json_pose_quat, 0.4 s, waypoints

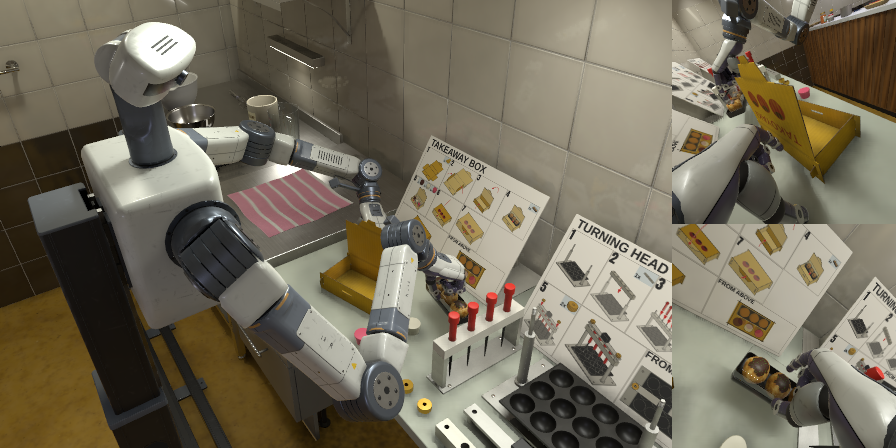R 560 -174 97, 0 0 -100, 98 -20 0, 19, tips 17 38 125, 15 101 124, 6 44 74, -10 40 66, -21 39 59. L 544 116 41, -33 -11 -94, 14 98 -16, 54, tips 15 0 124, 15 -95 126, 6 -43 74, -10 -40 66, -22 -39 59. Base. Camera -112 -909 953, 41 73 -55, 85 -52 -6
{"right": {"position": [0.560, -0.174, 0.097], "rotation": [0.001, -0.775, -0.632, 0.000], "gripper": 0.019, "thumb": [0.017, 0.038, 0.125], "index": [0.015, 0.101, 0.124], "middle": [0.006, 0.044, 0.074], "ring": [-0.010, 0.040, 0.066], "little": [-0.021, 0.039, 0.059]}, "left": {"position": [0.544, 0.116, 0.041], "rotation": [0.161, -0.081, -0.981, 0.070], "gripper": 0.054, "thumb": [0.015, 0.000, 0.124], "index": [0.015, -0.095, 0.126], "middle": [0.006, -0.043, 0.074], "ring": [-0.010, -0.040, 0.066], "little": [-0.022, -0.039, 0.059]}, "base": [0.000, 0.000, 0.000]}

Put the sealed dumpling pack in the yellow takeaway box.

{"right": {"position": [0.499, -0.131, 0.200], "rotation": [-0.001, -0.739, -0.673, 0.003], "gripper": 0.005, "thumb": [0.017, 0.046, 0.122], "index": [0.015, 0.094, 0.125], "ring": [-0.010, 0.040, 0.065]}, "left": {"gripper": 0.055, "thumb": [0.015, 0.001, 0.125], "middle": [0.006, -0.044, 0.073], "ring": [-0.010, -0.041, 0.066], "little": [-0.021, -0.039, 0.059]}}
